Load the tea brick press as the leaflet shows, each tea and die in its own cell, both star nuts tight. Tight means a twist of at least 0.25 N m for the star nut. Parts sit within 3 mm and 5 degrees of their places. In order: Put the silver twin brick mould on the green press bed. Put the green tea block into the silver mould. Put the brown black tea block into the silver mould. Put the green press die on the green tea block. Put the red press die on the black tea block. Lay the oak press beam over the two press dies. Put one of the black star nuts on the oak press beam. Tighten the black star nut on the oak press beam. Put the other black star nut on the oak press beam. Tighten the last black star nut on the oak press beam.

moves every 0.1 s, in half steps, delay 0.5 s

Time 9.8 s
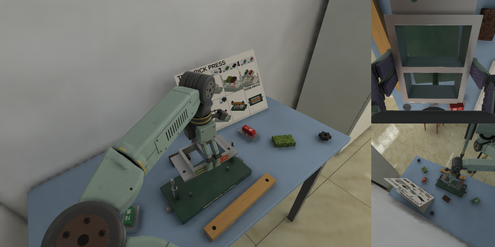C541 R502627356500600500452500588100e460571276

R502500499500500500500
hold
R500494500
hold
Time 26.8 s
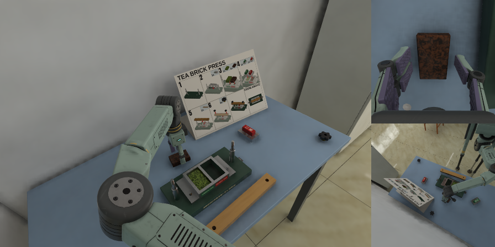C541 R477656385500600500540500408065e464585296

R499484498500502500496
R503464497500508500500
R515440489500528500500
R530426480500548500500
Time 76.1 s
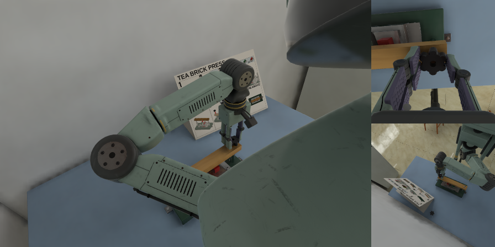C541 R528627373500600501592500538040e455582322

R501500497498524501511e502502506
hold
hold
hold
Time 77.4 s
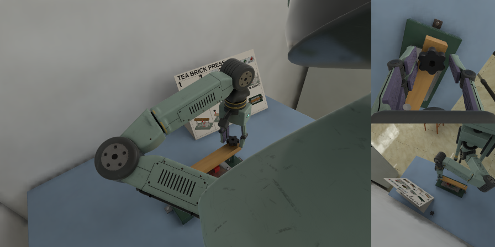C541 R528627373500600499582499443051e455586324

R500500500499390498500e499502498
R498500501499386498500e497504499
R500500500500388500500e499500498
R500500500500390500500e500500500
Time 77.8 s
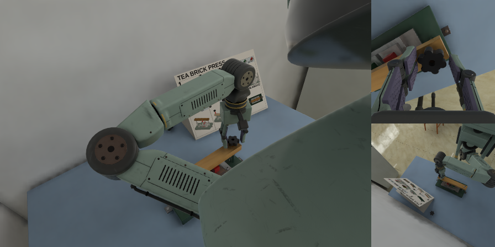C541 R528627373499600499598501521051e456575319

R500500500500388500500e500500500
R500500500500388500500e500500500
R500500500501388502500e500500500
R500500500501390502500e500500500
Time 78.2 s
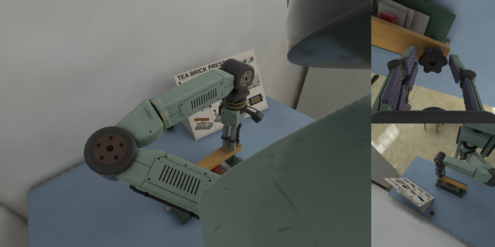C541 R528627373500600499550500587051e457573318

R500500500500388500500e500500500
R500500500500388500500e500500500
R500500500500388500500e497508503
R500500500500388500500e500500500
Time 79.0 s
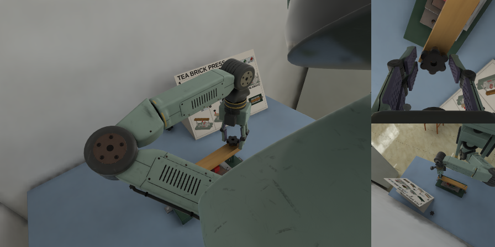C541 R528627373500600499409500540051e457573317

hold
R502500499500508500500
R502500499500546500500
R502500499500588500500
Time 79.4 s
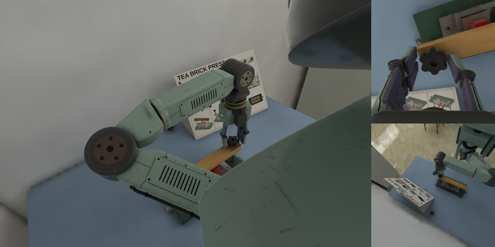C541 R528627373500600499406500465048e457573318

R502500499500610500500e492540521
R502500499500614500500e496526514
R503500501500614500500e496506501
R503500501500616500500e499504503
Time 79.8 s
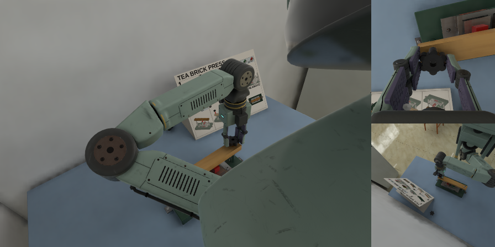C541 R528627373500600499406500467040e456575318

R502500499499614498500e498506501
R504500499499614498500e500500500
R504500499500614500500e500498500
R504500499499614498500e503498501
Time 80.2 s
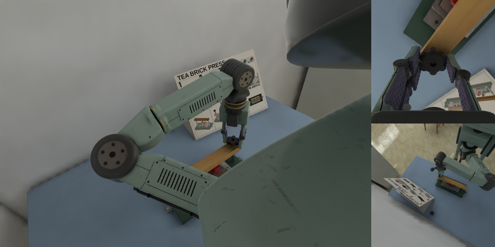C541 R528627373500600500410500543040e455582322

R504500499499616498500e502498499
R504500499499616498500e499508503
R504500499497616499500e498502501
R504500499498614501500e499502504
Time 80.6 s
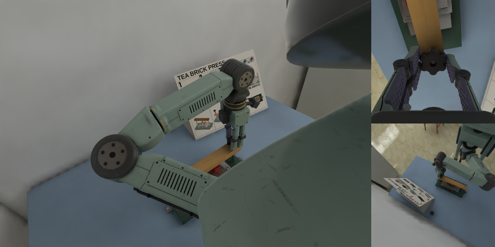C541 R528627373499600500472500596040e455582322

R504500499500614500500e501502504
R503500497498612501500e502492499
R503500497498614501500e503494501
R503500497498614501500e501500502
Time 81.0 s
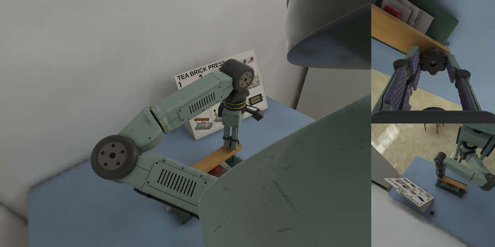C541 R528627373500600500553500585040e455583322

R503500497498614501500e500518515
R503500497498608501500
R501500497498570501500
R501500497500526500511
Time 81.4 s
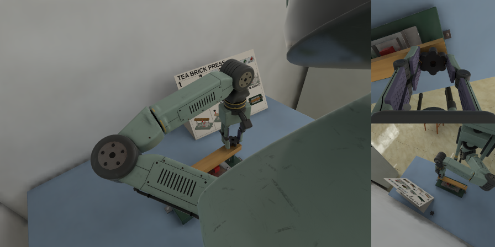C541 R528627373500600500598500518040e455583322

hold
hold
R500500500
hold
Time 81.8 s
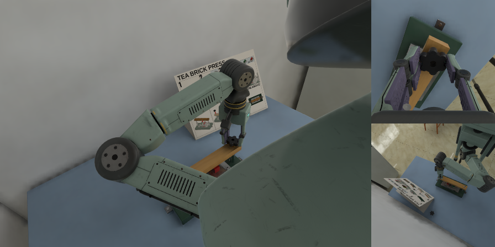C541 R528627373500600500583500444040e454587325

hold
R500500500500454500500
R500500500500406500500e505448475
R500498500500390500500
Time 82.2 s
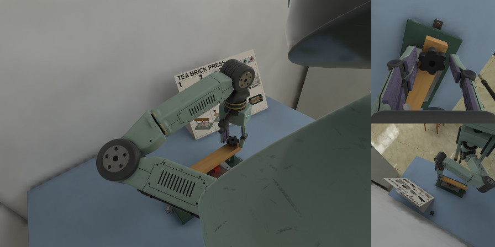C541 R528627373500600500580500440051e454589325

R500498500500390500500
R500500500500388500500
R500500500500388500500e509464481
R500500500502386499500e501492491
R500500500502388499500e500496494
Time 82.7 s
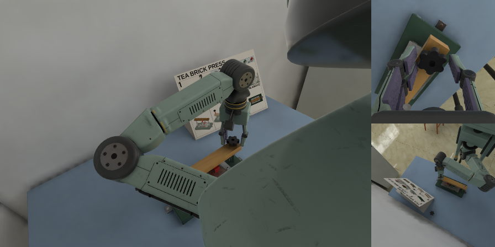C541 R528627373500600500595500470051e455584323

R500500500500388500500e497500499
R500500500500388500500e497508503
R500500500500388500500e497508503
R500500500500388500500e498504501
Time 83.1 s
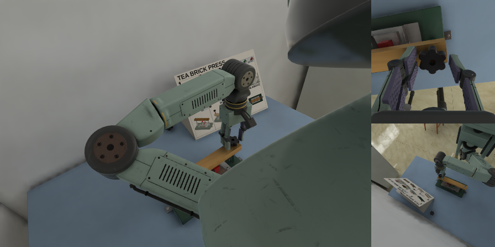C541 R528627373499600499587501550051e457573318

R500500500500388500500e499500498
R500500500500386500500e499500498
R500500500500388500500e500500500
R500500500500390500500e500500500
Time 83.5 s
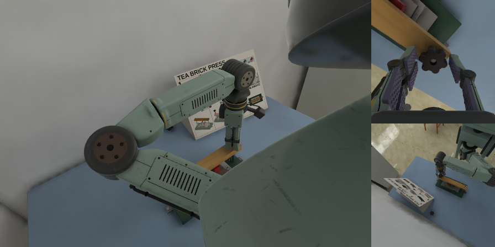C541 R528627373500600500521500598051e457573318

R500500500500388500500e500500500
R500500500500388500500e500500500
R500500500501388502500e500498500
R500500500501396502480e501494497
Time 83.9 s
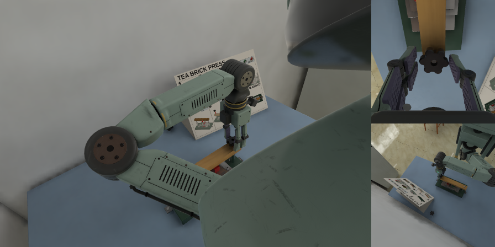C541 R528627373500600499441500581051e457573318

R500500500500434500500
R500500500500476500500
hold
R502500499500510500500
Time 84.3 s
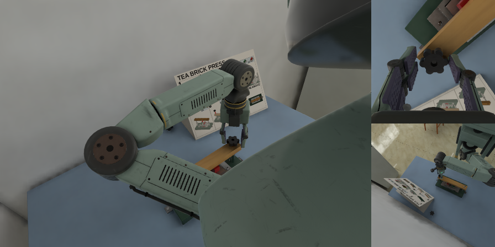C541 R528627373500600499400500510051e457573318

R502500499500548500500
R502500499500588500500
R502500499500608500500
R503500501500614500500e489544520
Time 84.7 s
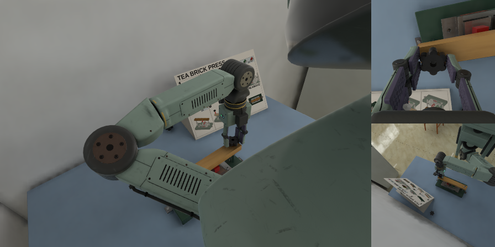C541 R528627373500600499408500461040e457572317

R503500501499614498500e496528514
R503500501499614498500e499506503
R503500501499614498500e501494497
R504500501499614498500e501502502
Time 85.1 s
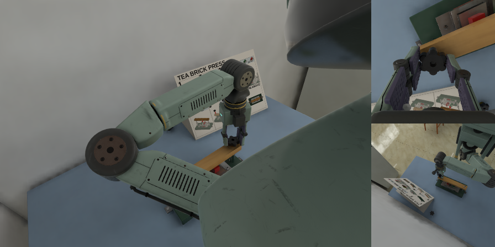C541 R528627373500600500400500493040e456577319

R504500499499616498500e503500503
R504500499499614498500e501504504
R504500499498614501500e499504504
R504500499498614501500e501500504
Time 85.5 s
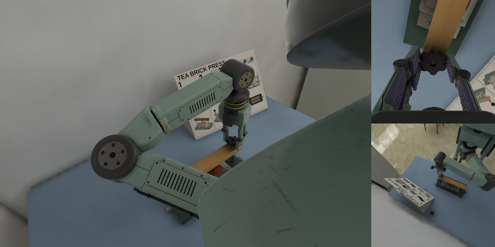C541 R528627373499600500428500570040e455582322

R504500499497614499500e500506506
R504500499497614499500e501500504
R504500499498616501500e502490499
R503500497498616501500e501498502
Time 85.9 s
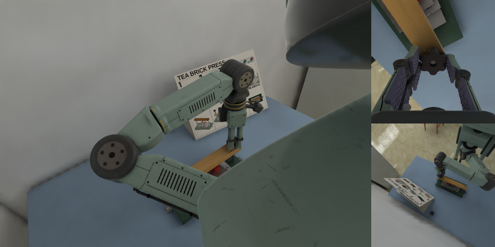C541 R528627373500600500503500600040e455583322

R503500497498616501500e501498502
R503500497498614501500e499502503
R503500497498614501500e501500504
R503500497498606501500
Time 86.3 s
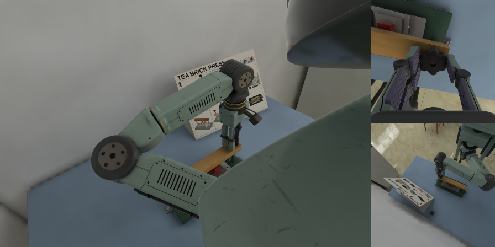C541 R528627373500600500576500565040e455583322

R501500497500570500500e502516512
R501500497500526500511
hold
hold
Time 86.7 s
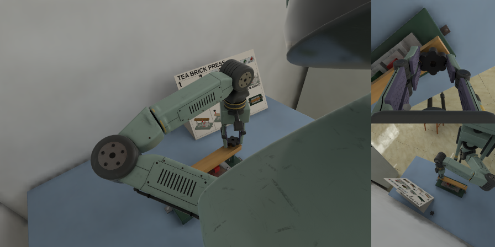C541 R528627373500600500599500486040e455583322

hold
hold
hold
R500500500500454500500
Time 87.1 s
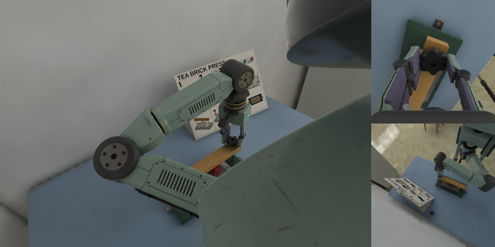C541 R528627373500600500580500440041e455585324

R500500500500408500500
R500500500500390500500
R500500500500388500500e514438471
R500498500500386500500e509462482
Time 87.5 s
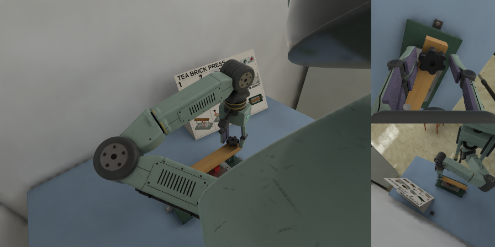C541 R528627373500600500580500440051e455586324

R500498500500388500500e501494496
R500500500500388500500e499500498
R500500500500390500500e497502499
R500500500500390500500e496508501
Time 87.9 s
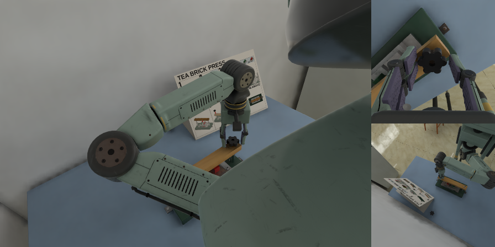C541 R528628373500600500600500500051e456578320

R500500500500390500500e499498498
R500500500500388500500e499498498
R500500500500388500500e498504501
R500500500500388500500e501498497
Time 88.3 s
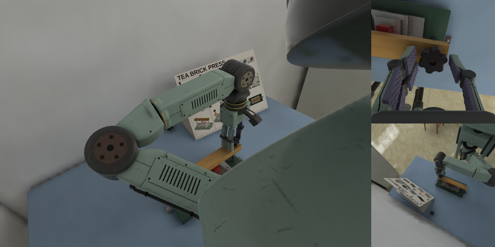C541 R528627373500600499566501575051e457573318

R500500500501390502500e500498500
R500500500501388502500e497506503
R500500500500386500500e499498498
R500500500500388500500e501496497
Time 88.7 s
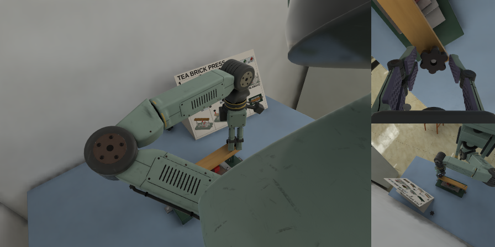C541 R528627373500600499489501599051e457573318

R500500500500388500500e498504501
R500500500500388500500e499498498
R500500500500396500480e498504501
R500500500501434502500e497510505
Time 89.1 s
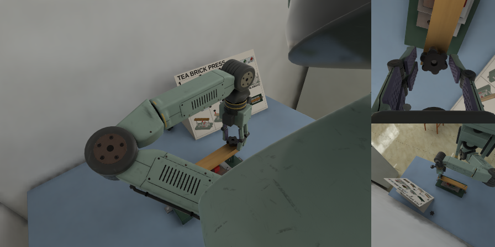C541 R528627373500600499419500559051e457573318

hold
R500500500500498500500
R500500500500508500500
R500500500500546500500
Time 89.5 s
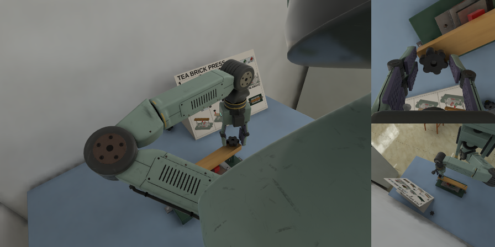C541 R528627373500600499402500480051e457573317

R503500501499588498500
R503500501499610498500
R503500501500612500500e494528514
R503500501499614498500e498504501
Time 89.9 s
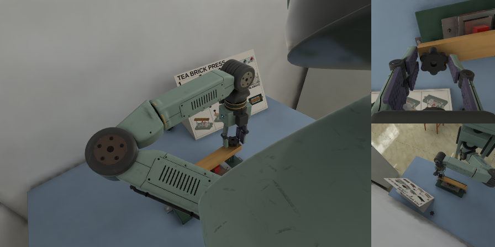C541 R528627373500600500407500462044e457574318

R503500501499614498500e499506503
R503500501499614498500e497502499
R504500501499616498500e501492497
R504500499499616498500e499500498
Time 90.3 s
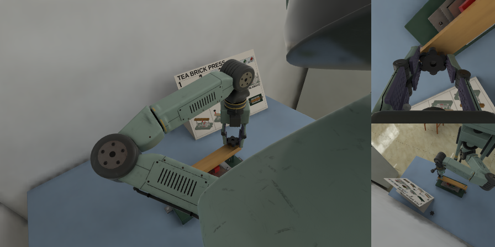C541 R528627373499600499403500524040e455582322

R504500499499614498500e500502500
R504500499499614498500e501504502
R504500499497616499500e501502504
R504500499497614499500e501500504
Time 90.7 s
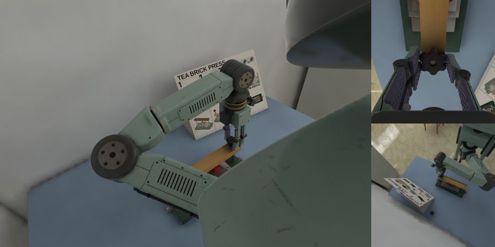C541 R528627373499600500453500588040e455583322

R504500499498614501500e500506508
R504500499498614501500e499500503
R503500497498616501500e504488499
R503500497498616501500e500496500
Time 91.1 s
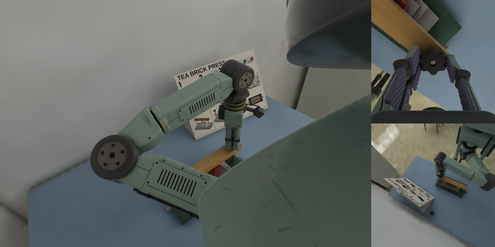C541 R528628373500600500534500594040e455583322

R503500497498612501500e501496502
R503500497498614501500e499512509
R503500497500606500500
R501500497500568500500
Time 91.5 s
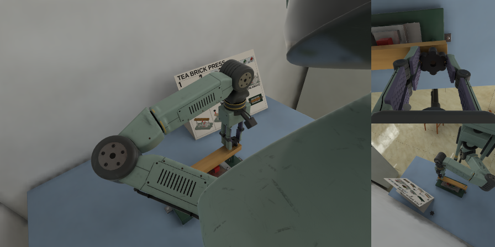C541 R528628373500600500593500537040e455584322

R501500497500528500511
hold
hold
hold
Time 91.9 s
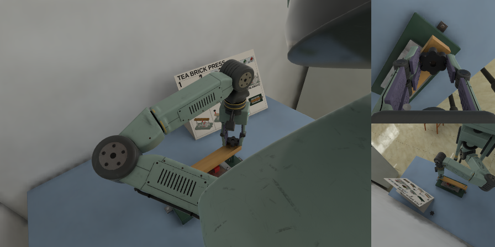C541 R528628373500600500590500457040e455584323

hold
hold
R500500500500454500500e502470485
R500500500500406500500
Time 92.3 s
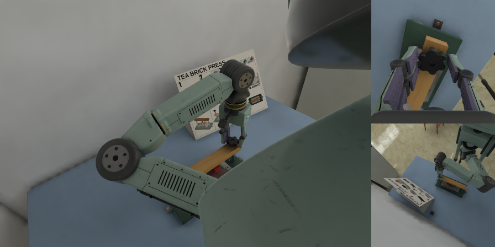C541 R528628373500600500580500439050e454588325

R500500500500390500500
R500500500500390500500e512440471
R500500500500386500500
R500498500500386500500e506472486
R500498500500388500500e496508501
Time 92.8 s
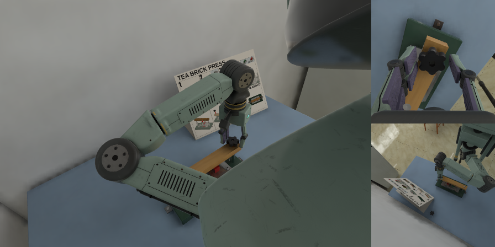C541 R528628373500600500587500451051e455586324

R500500500500386500500e498504501
R500500500500386500500e499498498
R500500500502390499500e498506501
R500502500502390499500e499500498
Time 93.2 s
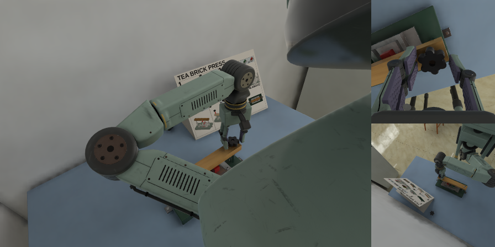C541 R528628373499600500595501531051e457573318

R500500500500388500500e501496497
R500498500500386500500e499506504
R500500500500390500500e500500500
R500502500500388500500e501496497
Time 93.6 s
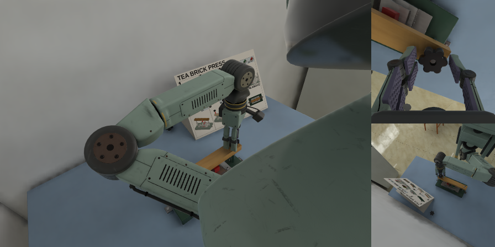C541 R528628373500600499540501592051e457573318

R500500500500388500500e499506503
R500498500500388500500e500500500
R500500500500388500500e501494497
R500500500500388500500e499504503
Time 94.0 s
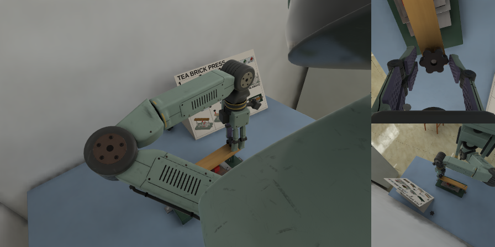C541 R528628373500600500459500591051e457573318

R500500500500394500480e501494497
R500500500500434500500
R499500498500476500500
R500500500
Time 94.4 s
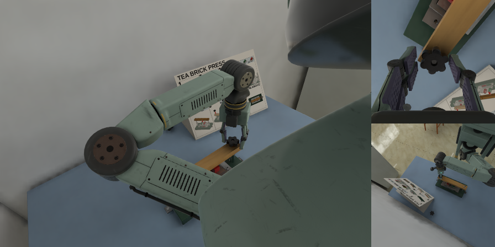C541 R528628373500600500405500531051e457573317

R503500501500508500500
R503500501500542500500
R502500499500578500500
R502500499500596500500
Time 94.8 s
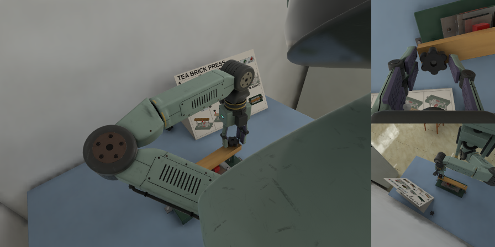C541 R528628373500600500407500463047e457571317

R503500501500600500500e491558532
R503500501500602500500e493538519
R503500501499602498500e499518509
R503500501499600498500e503498501
